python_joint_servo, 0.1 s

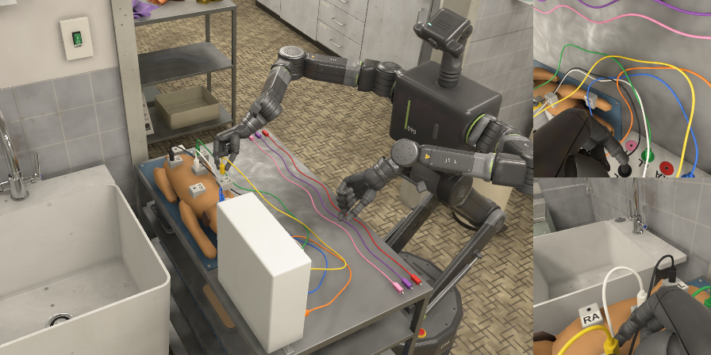R joints 99 52 -94 95 -133 55 -62, 665 -254 146, 48 47 -74, 70 -71 0, 2, tips 16 35 125, 17 58 126, 6 45 63, -10 43 55, -22 42 50. L joints 125 47 -112 114 76 -49 -55, 556 160 194, 85 23 -46, 10 81 58, 10, tips 15 -29 124, 15 -65 125, 6 -43 74, -10 -40 66, -21 -39 59. Torso joints 240. Base. Camera 1389 915 1141, -48 -64 -60, -81 58 4
right.servo_j([1.729, 0.904, -1.648, 1.650, -2.321, 0.965, -1.081])
right.gripper.move(0.002)
right.move_thumb(0.016, 0.035, 0.125)
right.move_index(0.017, 0.058, 0.126)
right.move_middle(0.006, 0.045, 0.063)
right.move_ring(-0.010, 0.043, 0.055)
right.move_little(-0.022, 0.042, 0.050)
left.servo_j([2.183, 0.813, -1.956, 1.981, 1.330, -0.862, -0.963])
left.gripper.move(0.010)
left.move_thumb(0.015, -0.029, 0.124)
left.move_index(0.015, -0.065, 0.125)
left.move_middle(0.006, -0.043, 0.074)
left.move_ring(-0.010, -0.040, 0.066)
left.move_little(-0.021, -0.039, 0.059)
torso.move(0.240)
base.move(0.000, 0.000, 0.000)

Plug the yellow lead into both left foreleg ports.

right.servo_j([1.728, 0.900, -1.650, 1.649, -2.330, 0.966, -1.080])
right.gripper.move(0.000)
right.move_thumb(0.019, 0.052, 0.119)
right.move_index(0.019, 0.041, 0.120)
right.move_ring(-0.011, 0.043, 0.055)
right.move_little(-0.021, 0.041, 0.051)
left.move_thumb(0.015, -0.029, 0.125)
left.move_ring(-0.010, -0.040, 0.065)
